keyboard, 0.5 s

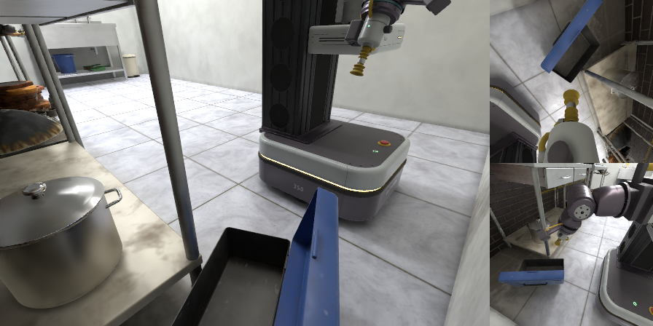R 203 72 474, -33 91 -26, -71 -42 -56, 40. Camera 669, -1 47 88, 100 3 0

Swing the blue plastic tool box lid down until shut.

> f43
